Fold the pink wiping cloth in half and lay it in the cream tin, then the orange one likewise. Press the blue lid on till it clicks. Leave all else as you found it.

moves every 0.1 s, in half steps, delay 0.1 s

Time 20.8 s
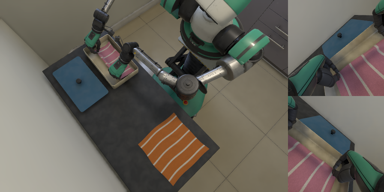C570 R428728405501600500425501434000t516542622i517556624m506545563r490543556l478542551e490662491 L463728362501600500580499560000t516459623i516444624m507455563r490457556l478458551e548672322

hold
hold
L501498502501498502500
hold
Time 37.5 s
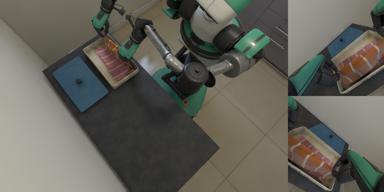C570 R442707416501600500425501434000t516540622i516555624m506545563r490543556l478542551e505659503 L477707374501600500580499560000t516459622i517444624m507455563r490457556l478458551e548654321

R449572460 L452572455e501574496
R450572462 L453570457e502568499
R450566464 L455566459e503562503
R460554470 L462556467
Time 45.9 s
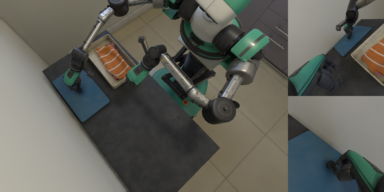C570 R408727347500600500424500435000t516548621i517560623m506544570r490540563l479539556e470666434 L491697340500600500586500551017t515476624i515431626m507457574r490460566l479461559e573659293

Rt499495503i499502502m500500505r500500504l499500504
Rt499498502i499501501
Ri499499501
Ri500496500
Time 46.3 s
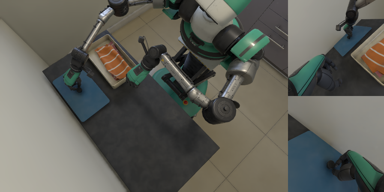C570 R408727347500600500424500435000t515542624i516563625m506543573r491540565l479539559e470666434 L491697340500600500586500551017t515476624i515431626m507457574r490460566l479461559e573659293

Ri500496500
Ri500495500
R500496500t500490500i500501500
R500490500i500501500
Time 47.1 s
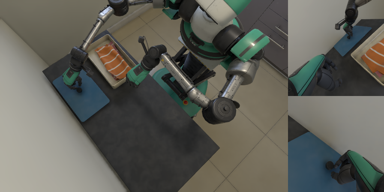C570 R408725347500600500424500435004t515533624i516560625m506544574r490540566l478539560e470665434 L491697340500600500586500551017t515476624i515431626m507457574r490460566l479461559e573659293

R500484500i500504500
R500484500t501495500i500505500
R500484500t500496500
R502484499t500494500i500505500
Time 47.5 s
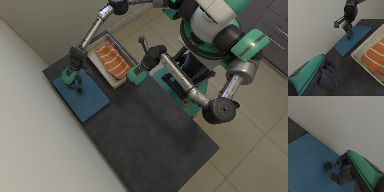C570 R408722347500600500424500435012t515528624i515566625m506544574r490540566l478539560e470664435 L491697340500600500586500551017t515476624i515431626m507457574r490460566l479461559e573659293

R501486498t500496500
R501486498t500495500i500506500
R504486493
R507486488t500495500i499506500
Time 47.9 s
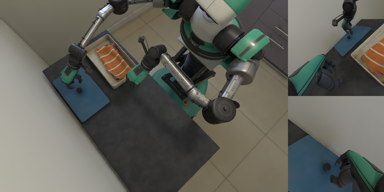C570 R408719346500600500424500435020t515522624i515571625m506544574r490540566l478539560e470663435 L491697340500600500586500551017t515476624i515431626m507457574r490460566l479461559e573659293

R511490478
R512494470500498500500t500496500i500504500
R512498470i500502500
R508500483
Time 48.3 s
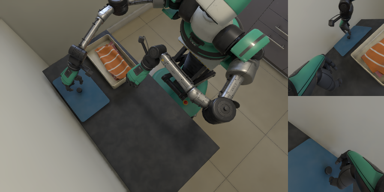C570 R410717342500600500424500435028t515517624i515577625m506544574r490540566l478539560e470663431 L491697340500600500586500551017t515476624i515431626m507457574r490460566l479461559e573659293

hold
hold
hold
hold
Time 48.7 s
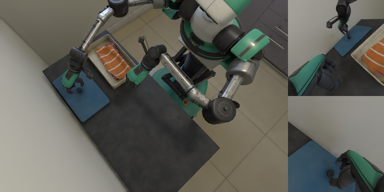C570 R411717340500600500425501434030t515516624i515578625m506544574r490540566l478539560e470663430 L491697340500600500586500551017t515476624i515431626m507457574r490460566l479461559e573659293

R499512502
R497524505t500501500
R498534507t501505500i501495500m500500499r500500499l501500499
R498536507t500502500i500498500m499500500r499500500l501500500
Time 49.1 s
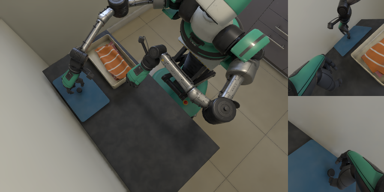C570 R411719340500600500425500434030t515516624i515578625m506544574r490540566l478539560e470664430 L491697340500600500586500551017t515476624i515431626m507457574r490460566l479461559e573659293

R499532504t500504500i500496500m500500499
R501526502t500499500i499500500m500500501r500500501e499504498
R500514500t500499500
Ri500501500m500500501
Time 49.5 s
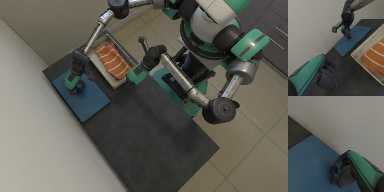C570 R410726341500600501425501434025t515520624i515575625m506544574r490540566l479539560e470667430 L491697340500600500586500551017t515476624i515431626m507457574r490460566l479461559e573660293

hold
Rt500503500i500497500
Rt500505500i500495500
Ri500495500
Rt500504500i500495500
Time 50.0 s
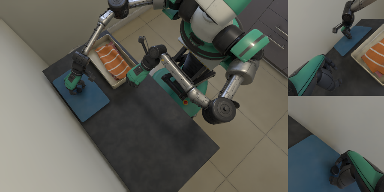C570 R410727341500600500425500434023t515521624i515573625m506543575r490540566l479539560e470666430 L491697340500600500586500551017t515476624i515431626m507457574r490460566l479461559e573660293

Rt500504500i500495500
Rt500504500i500495500
Rt500499500i500494500
Ri500494500
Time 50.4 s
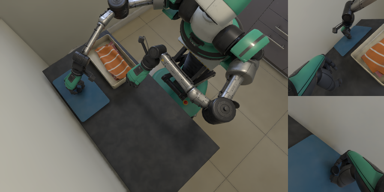C570 R410727341500600500425500434016t515524624i515568626m506543575r490540566l479539560e470666430 L491697340500600500586500551017t515476624i515431626m507457574r490460566l479461559e573660293

Rt500505499i500496499m500500499
Rt501512498i501490497m500500497r500501498l500500498
Rt501519496i502486495r500500497
Rt502519495i503484494m500500497l500500497
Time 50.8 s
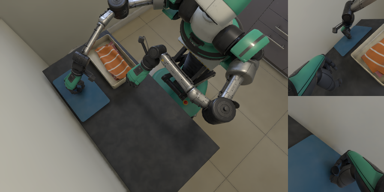C570 R410727341500600500425500434015t515524624i515565626m506544574r490540566l479539559e470666430 L491697340500600500586500551017t515476624i515431626m507457574r490460566l479461559e573660293

Rt502519495i503483494m500500497r500500497
Rm500500497r500500497l501501498
Rm500500497r500500497l501501498
Rm500500497r500500497l501501498
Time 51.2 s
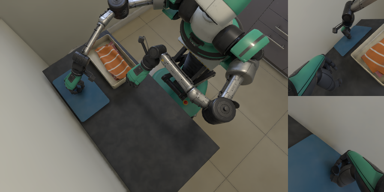C570 R410727341500600501425501434013t515526624i516565625m506544569r490540561l479540556e470666430 L491697340500600500586500551017t515476624i515431626m507457574r490460566l479461559e573660293

hold
Rm500500497r500501497l500500498
hold
Rm500500497l500500498
R502496499
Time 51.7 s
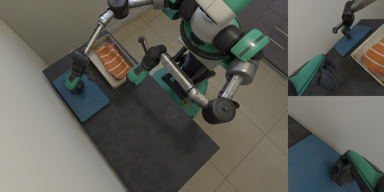C570 R410727341500600500425501434013t515526624i515565625m506544565r491541558l479541553e470666430 L491697340500600500586500551017t515476624i515431626m507457574r490460566l479461559e573660293

Rm500501498r499501499l500501498
hold
hold
R501476502r500501499
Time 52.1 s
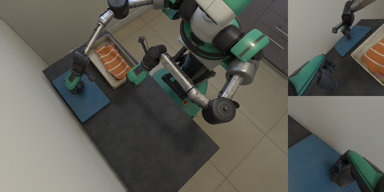C570 R410727341500600500425501434014t515526624i515565625m506545563r490542557l479541551e470666430 L491697340500600500586500551017t515476624i515431626m507457574r490460566l479461559e573660293

R501452502
R501430502
R505426505i502486496r500501500
R521434523
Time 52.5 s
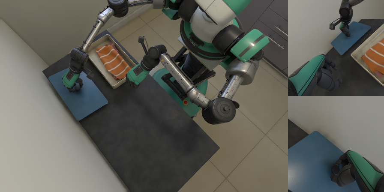C570 R410719341500600500425500434011t515527624i516562624m506545563r490542556l478542551e470663431 L491697340500600500586500551017t515476624i515431626m507457574r490460566l479461559e573660293

R538450547500502500500e496474568
R554472568e501480591
R564490580500502500500
R569500582
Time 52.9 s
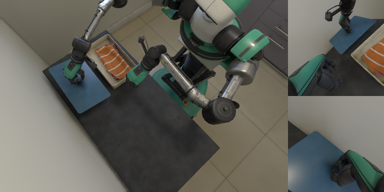C570 R417708350500600500424500435011t515527624i516562625m506545563r490543556l478542551e469659444 L491697340500600500586500551017t515476624i515431626m507457574r490460566l479461559e573660293

R569502582501502498500
R566500581501502498500
R566500581
R565502577
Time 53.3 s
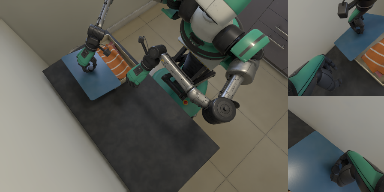C570 R431708367500600500423500436011t515527624i516562625m506545563r490543556l478542551e473659464 L491697340500600500586500551017t515476624i515431626m507457574r490460566l479461559e573660293

R562506574501502498500
R556508565
R550512559
R543512550
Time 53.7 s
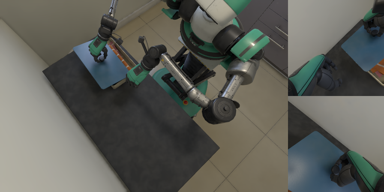C570 R444709382500600500422500437011t515527624i516562625m506545563r490543556l478542551e481660480 L491697340500600500586500551017t515476624i515431626m507457574r490460566l479461559e573660293

R534510540
R519506522500500500500
R507502509
hold
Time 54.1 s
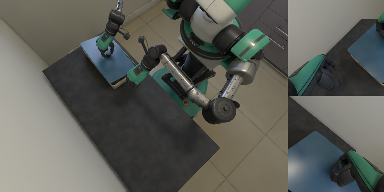C570 R451711390500600500422500437011t515527624i516562625m506545563r490543556l478542551e488660489 L491697340500600500586500551017t515476624i515431626m507457574r490460566l479461559e573660293

hold
R499498496507498490500
R498498494515498481500
R498498492519496478500
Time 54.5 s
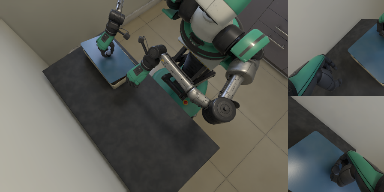C570 R451712390503600502423503437011t515527624i516562625m506545563r490543556l478542551e487660488 L491697340500600500586500551017t515476624i515431626m507457574r490460566l479461559e573660293

R500498494517496479500t502518495i501487496e473490464
R501498496511498487500
hold
hold
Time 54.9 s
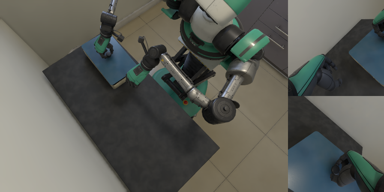C570 R451711389517598513426521436011t515528624i515562625m506545563r490543556l478542551e482659481 L491697340500600500586500551017t515476624i515431626m507457574r490460566l479461559e573659293

hold
hold
R502500499500498500500
R504504501501498498500
R504508501
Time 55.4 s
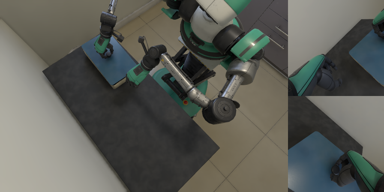C570 R451712389517598514426522436011t515528624i515562625m506545563r490543556l478542551e482659481 L491697340500600500586500551017t515476624i515431626m507457574r490460566l479461559e573659293

R502512501
R501512502
R501512502
R502508499
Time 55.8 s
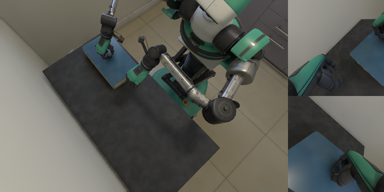C570 R452714389518597514427523436011t515528624i515562625m506545563r490543556l478542551e482659481 L491697340500600500586500551017t515476624i515431626m507457574r490460566l479461559e573659293

R502504499
R502502499
R502502501
R502502501
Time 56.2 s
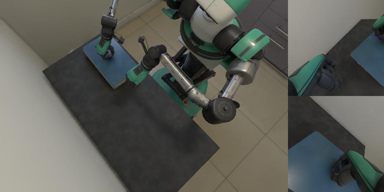C570 R452716389518597514427523436011t515528624i515562625m506545563r490543556l478542551e482659481 L491697340500600500586500551017t515476624i515431626m507457574r490460566l479461559e573659293

R502502501
hold
R501500502
hold
hold
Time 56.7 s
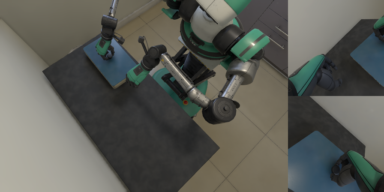C570 R452716390518597514427523436010t515528624i515563625m506545563r490543556l478542551e482660481 L491697340500600500586500551017t515476624i515431626m507457574r490460566l479461559e573659293

hold
R502502501
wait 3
Ri502487497
hold
hold
R502506501
R502512501
R505516503
R505522505
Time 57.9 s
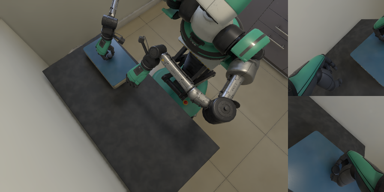C570 R452717390517598514426522436011t515528624i515562625m506545563r490543556l478542551e482660481 L492697340500600500586500551017t515476624i515431626m507457574r490460566l479461559e573659293

R505528505
R508532506t501516495i502486495
R508532506
R510534507
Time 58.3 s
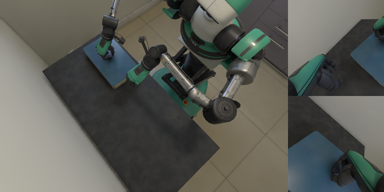C570 R452717389516598512426520436011t515527624i516561624m506545563r490543556l478542551e482660482 L492697340500600500586500551017t515476624i515431626m507457574r490460566l479461559e573659293

R510534507
hold
R513536509
hold
R513536509
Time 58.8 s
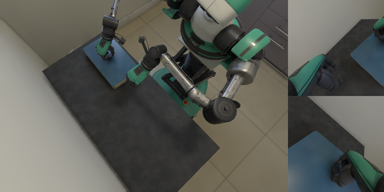C570 R452718389515598512426519436011t515526624i516560623m506545563r490543556l478542551e482660482 L492697340500600500586500551017t515476624i515431626m507457574r490460566l479461559e573659293

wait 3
R513518509t501509498i501494499
R513502509t500499500i500499500
R510500507i500499500
Rt500497500i500499499
